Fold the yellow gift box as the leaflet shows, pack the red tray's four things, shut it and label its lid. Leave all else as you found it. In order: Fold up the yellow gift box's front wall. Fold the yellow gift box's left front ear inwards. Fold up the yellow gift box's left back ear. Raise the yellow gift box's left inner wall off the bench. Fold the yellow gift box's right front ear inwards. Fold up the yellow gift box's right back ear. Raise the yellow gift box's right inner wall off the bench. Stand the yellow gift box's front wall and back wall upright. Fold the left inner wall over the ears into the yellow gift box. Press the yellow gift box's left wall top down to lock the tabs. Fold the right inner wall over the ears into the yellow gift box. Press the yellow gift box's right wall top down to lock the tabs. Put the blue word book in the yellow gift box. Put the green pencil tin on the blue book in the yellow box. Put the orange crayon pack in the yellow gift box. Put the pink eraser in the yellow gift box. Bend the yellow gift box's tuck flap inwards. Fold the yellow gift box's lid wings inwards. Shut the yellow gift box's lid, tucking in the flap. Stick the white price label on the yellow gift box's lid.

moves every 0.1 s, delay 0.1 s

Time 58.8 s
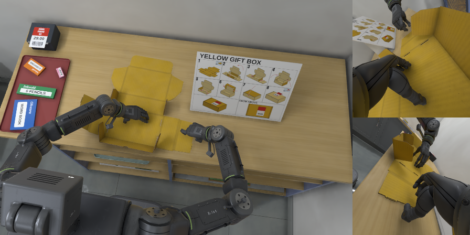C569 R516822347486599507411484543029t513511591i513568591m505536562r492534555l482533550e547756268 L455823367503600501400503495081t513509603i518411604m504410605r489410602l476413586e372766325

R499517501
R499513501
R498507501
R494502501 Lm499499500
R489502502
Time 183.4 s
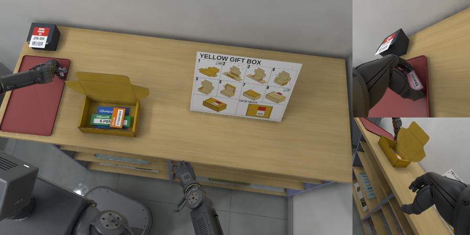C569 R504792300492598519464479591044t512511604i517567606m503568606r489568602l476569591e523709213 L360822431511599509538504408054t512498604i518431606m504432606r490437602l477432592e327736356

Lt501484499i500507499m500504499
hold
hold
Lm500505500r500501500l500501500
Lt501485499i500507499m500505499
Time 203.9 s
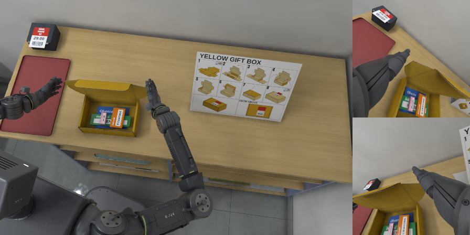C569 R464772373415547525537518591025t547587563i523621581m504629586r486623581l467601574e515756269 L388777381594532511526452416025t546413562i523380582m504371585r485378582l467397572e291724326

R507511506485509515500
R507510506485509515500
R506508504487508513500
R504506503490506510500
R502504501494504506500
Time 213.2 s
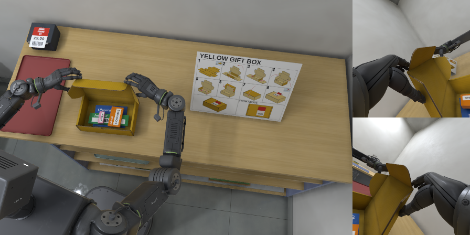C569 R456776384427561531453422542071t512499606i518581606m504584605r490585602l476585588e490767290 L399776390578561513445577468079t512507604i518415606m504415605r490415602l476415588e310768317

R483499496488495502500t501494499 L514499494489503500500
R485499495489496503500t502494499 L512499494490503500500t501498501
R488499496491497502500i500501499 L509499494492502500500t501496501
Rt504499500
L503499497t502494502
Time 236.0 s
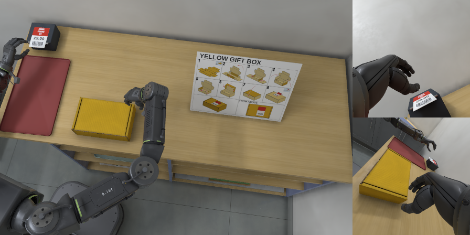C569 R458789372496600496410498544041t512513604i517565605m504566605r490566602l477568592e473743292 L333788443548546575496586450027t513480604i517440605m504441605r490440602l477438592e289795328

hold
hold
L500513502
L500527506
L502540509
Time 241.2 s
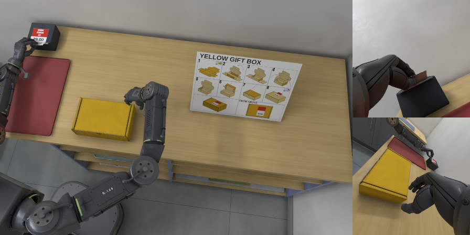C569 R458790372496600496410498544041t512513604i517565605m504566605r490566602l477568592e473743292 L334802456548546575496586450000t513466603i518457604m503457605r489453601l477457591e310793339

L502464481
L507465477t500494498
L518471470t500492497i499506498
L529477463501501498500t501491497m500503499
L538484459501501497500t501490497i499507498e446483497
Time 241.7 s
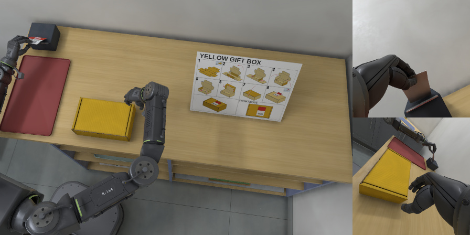C569 R458790372496600496410498544041t512513604i517565605m504566605r490566602l477568592e473743292 L336789449547546575496586450000t513466603i518457605m504456605r489452601l477457591e296795332

L542489456500501497500i499507497
L543492456499501497500t501490496i499508497m500504498
L543493457m500505498
L543492457499501498500
L543491458500501498500e510507495
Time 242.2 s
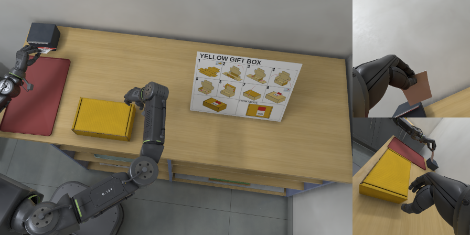C569 R458790372496600496410498544041t512513604i517565605m504566605r490566602l477568592e473743292 L352784432549544575498587450000t513466603i517457605m503457605r489452601l477457591e280790331

L544492457500501497500e515510494
L543493458
L543494458500501498500
L543495458500501498500
L544496457500501498500e530516487
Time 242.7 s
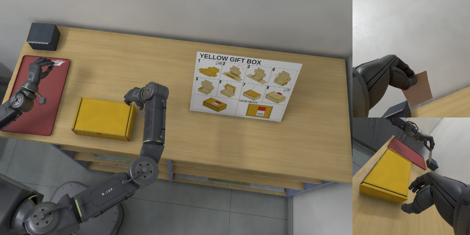C569 R458790372496600496410498544041t512513604i517565605m504566605r490566602l477568592e473743293 L370781415551543574501586449000t513466603i517457605m503457605r489452601l477457591e285794328

L544497457500501498500t500493498i500506498m501502499e532515486
L543498457500501498500e533514485
L543499458500501498500e535513483
L543501458500501498500m500502499e536512481
L543502458500501497500e534509485
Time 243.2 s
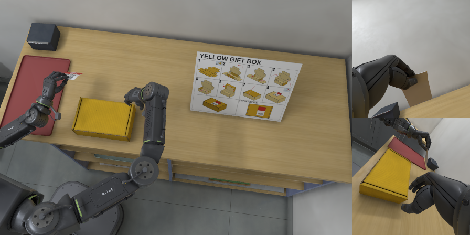C569 R458790372496600496410498544041t512513604i517565605m504566605r490566602l477568592e473743293 L388780397553542574502586449000t513466604i517458605m504457605r489452601l477457591e298800322

L543502457e532506492
L543503457500501498500e531504493
L542503458500501498500t500491497i500507497m500503499e534503490
L542503458500501498500t500490496e536503484
L542504458500501498500t500491497e537502482
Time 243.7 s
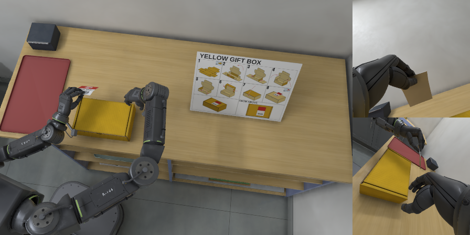C569 R458790372496600496410498544041t512513604i517565605m504566605r490566602l477568592e473743293 L405781380554540574505586449000t513466604i518458605m503457606r489452601l477457591e312803316

L542503458500501498500t500493497i499505498e537500482
L537503463t500492497e533498486
L530502469500501498500e526497494
L518501480t501490497i499507497e516497499
L508500490t501489496m500504498e508498502
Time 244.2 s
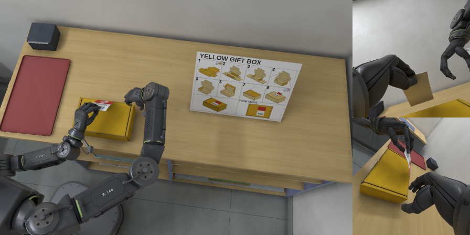C569 R458790371496600496410498544041t512513604i517565605m504566605r490566602l477568592e473743293 L422783365556539573507586449000t513466604i518458605m503457606r489452601l477457591e325803310

Lt501491497
Lt500493497i499506497m500503498
hold
Li499505498
hold
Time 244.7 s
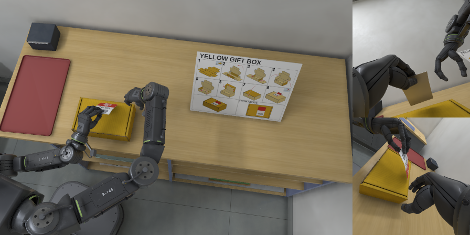C569 R458790372496600496410498544041t512513604i517565605m504566605r490566602l477568592e473743293 L424783362556539573507586449000t513466604i518458605m503457606r489452601l477457591e327803310

hold
L498500500
L498500501
hold
hold
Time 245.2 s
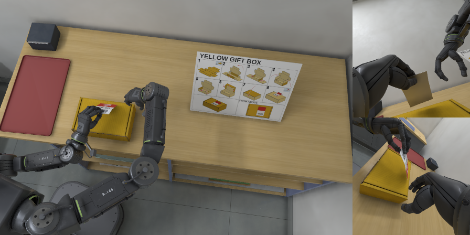C569 R458790372496600496410498544041t512513604i517565605m504566605r490566602l477568592e473743293 L424783362556539573507586449000t513466603i517458605m503457605r489452601l477457591e327803310

hold
L501504499500499502500e502499504
L502509499500499504500e503498507
L503513499500499505500e502498510
L502514500499499504500e501498509
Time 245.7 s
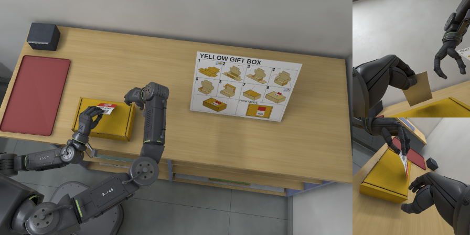C569 R458790371496600496410498544041t512513604i517565605m504566605r490566602l477568592e473743293 L425785362555540573505586449000t513466603i517458605m503457605r489452601l477457591e327802311

L501514499e500499506
R496500500 L499513497498500501500
R485503501e499497502 L498513494497500501500
R471507503e498498504 L497513492496500501500
R459510504e497499505 L497514491496500501500
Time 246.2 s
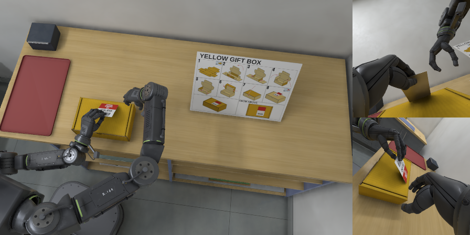C569 R456790372496600496410498544041t512513604i517565605m504566605r490566602l477568592e473743293 L425791362553544573503585447000t513466603i517458605m503457605r489452601l477457591e327802313

R452512505 L497514491496500500500
R449513505 L498514491497500500500
R449514506 L498514492497500500500
R452515505 L498510494
R456516505 Lt500493498i499507497
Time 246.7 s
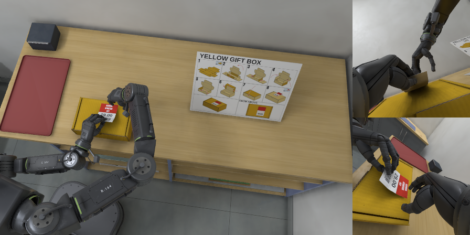C569 R435796375496600496410498544041t512513604i517565605m504566605r490566602l477568592e470745296 L425797358553548570502582443000t513466603i517458605m503457605r489452601l477457591e326803309

R468518502 L499501498499500500500
R480519501 L499500499
R491519499
R496518498
R498512498
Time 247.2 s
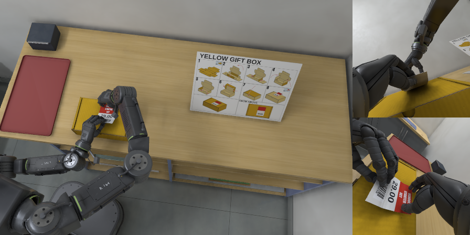C569 R427804376496600496410498544041t512513604i517565605m504566605r490566602l477568592e467749298 L425798358553548570502582442000t512467604i517458605m503457605r489452601l477457591e326803309

hold
hold
Li500506498
hold
Rt501501500
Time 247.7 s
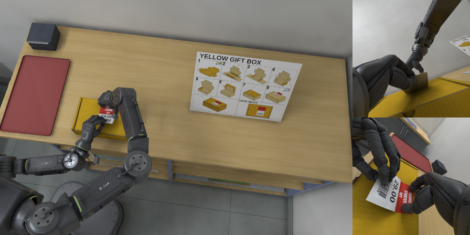C569 R427805375496600496410498544041t512512604i517565605m504565605r490566602l477568592e467750298 L425798358553548570502582442000t512467604i517458605m503457605r489452601l477457591e326803309

Rm500500501 Lt500496499i500503499m500501500
Lt500499500i500500499m500500501
Rt501502500 Lt500501500i500499500m500499500r500499500l500499500
Rm499501501 Lt500502500i500498500m500498500r500498500l500498500
Lt500503500i500498500m500497499r500497500l500497500
Lt500503500i500497500m500497500r500496500l500496500
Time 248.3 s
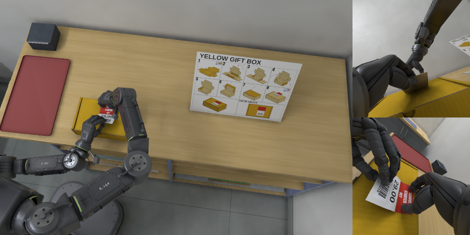C569 R427805375496600496410498544041t512512604i517565605m503565605r490566602l477568592e467750298 L425798358553548570502582442000t512468604i517457605m503456606r489451601l478456591e326803309

Rm500501502 Lt500510500i500490500m500490500r500491501l499489500
Lt501517499i500484500m500487499r500489501l499485501
Rt501503501 Lt501524499i500481500m500484499r500486501l499485501
Lt502523498i500485500m500486500r500488500l500489500
Rm500502501 Lt503518498i501491500l500490499
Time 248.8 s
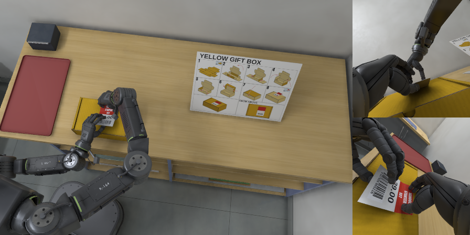C569 R427805375496600497410498544040t513513604i517565605m503565605r490566602l477568592e467750298 L425798358553548570502582442031t511485604i517441605m503442605r489439602l477441592e326803309

Lm501495500r500497500
Rm499503501
Rt500502499 Lt504504500l500498500
Rm499503501 Lt504501500
Lt500491502
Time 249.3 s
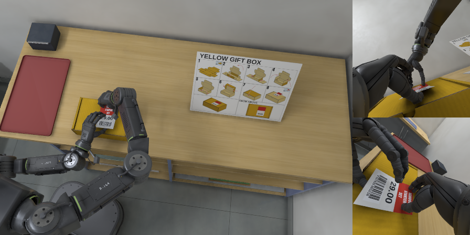C569 R427805375496600496410498544039t513514605i517565605m503565605r490566602l477568592e467750298 L425798357553548570502582442056t514501603i518432605m504432605r489431602l477430591e326803309

L499500497t498489502
Rt500499500 L498501490t498490501
L493499482
L486496476
Rm500503502 L475490475500501501500
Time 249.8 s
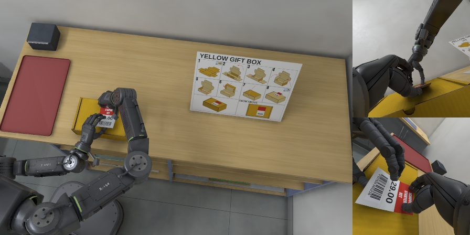C569 R427805375495600497410497544039t513514604i517565605m503565605r490566602l477568592e467750298 L424798354553548570502582442044t513489604i518432605m504432605r489431602l477430591e325804306

Rt500499500 L464484479500501502500
R499499498t500498500 L453483491499502505500
R499490497t499498500 L447485507499503509500e449500507
R498485490m500504501 L444489521498504512500e444496517
R496486478m500501500 L443491529499505514500e442491525
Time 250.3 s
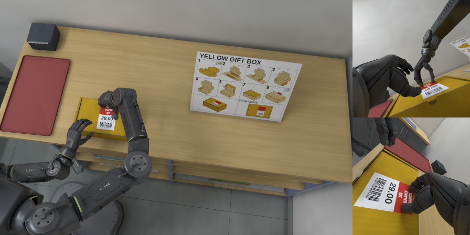C569 R427804375496600496410498544041t513513604i517565605m503567606r490566602l477568592e467750298 L410793349552552568497581441044t513489604i518432605m504432605r489431602l477430591e312805304

R495493470m500498499 L442492531498505514500e441486528
R495502469 L443492531499505515500e441480531
R497509477500499500500 L444492531498505515500e441474533
R498514487 L445493532498505515500e441468534
R499514494 L450494530498505513500
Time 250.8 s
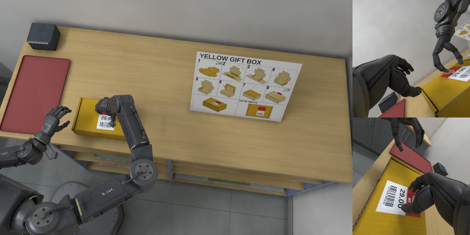C569 R426803365496600496410498544041t512513604i517565605m503566606r490566602l477568592e473749290 L385790362544564562474576440044t513489604i518432605m504432605r489431602l477430591e283796318

L458494525499504511500
R499499498 L470495516499502508500
R500489497 L483497508500501505500
R499484490
R498485479
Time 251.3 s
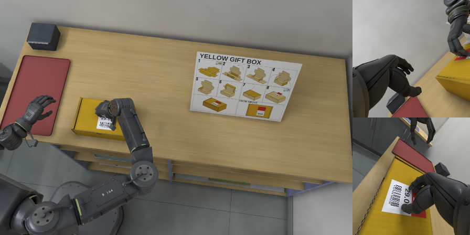C569 R425805364496600496410498543041t512513604i517565605m503566606r490566602l477568592e473750289 L371789371539571559462571440044t513489604i518432605m504432605r489431602l477430591e270787325

R496493472
R496502472
R497509479
R498514488
R499514495
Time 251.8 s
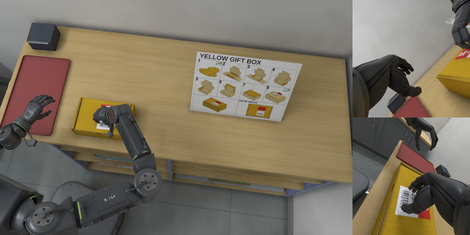C569 R424802356496600496410498543041t512513604i517565605m503566606r490566602l477568592e477748282 L371789371538571560462571441044t513489604i518432605m504432605r489431602l477430591e270787325

R499509498
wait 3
Rm501500500
hold
hold
L501500499
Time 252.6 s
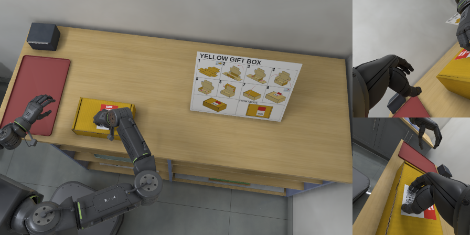C569 R424806355496600496410498543041t512513604i517565605m503566605r490566602l477568592e476750282 L371789371538571560462571441044t513489604i518432605m504432605r489431602l477430591e270787325

hold
Rt501501500
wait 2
R500488499t500494500i500506500m500507501r500506500l500506500 Lt500506500i500494500m500494500r500495500l500495500
R503475498500501500500t500486500i500512500m500515501r500511500l500510499 Lt500512500i500489500m500489500r500489500l501492499
R515464496502505501500t500484500i500514500m500517500r500514500l500512497 Lt500513500i500488500m500488500r500488500l501492498
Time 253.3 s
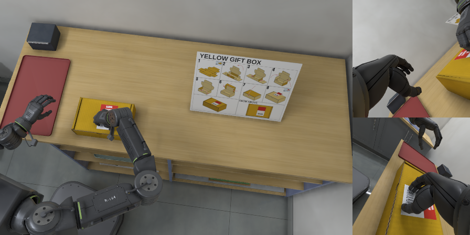C569 R424804355496600496410498543046t513510604i518569605m504569606r489569602l476572592e477749281 L371789371538571560462571441050t512491604i518429605m504429605r489429602l477427592e270787325

R530463492503510502500t500490500m500509499 L499499499
R545468489505515504500e516482460 Lt500504500l499496499
R555474486506518504500e515483453 Ll499499500
R561478485507519505500e512485451 Ll500499500
R562480485507520505500e509486450 Ll500499500
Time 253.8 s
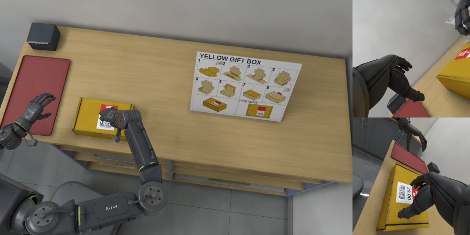C569 R439791351492600503419492558071t513498604i518580605m504581605r489581602l477579590e483742266 L371789371538571560462571441071t512503604i518419605m504419605r489419602l477419590e270787325

R561480485506520505500
R557481486506519504500
R548484488505516504500
R538488490504512503500
R523492494503508502500
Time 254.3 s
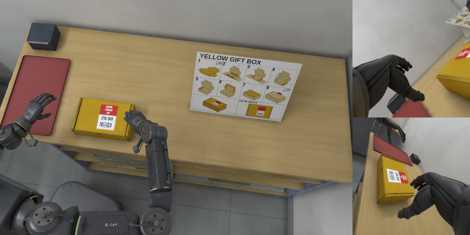C569 R462784346487598514437481575071t513498604i518580605m504581605r489581602l477579590e484737250 L371789371538571560462571441071t512503604i518419605m504419605r489419602l477419589e270787325

hold
hold
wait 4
R498499500
L498499499
hold
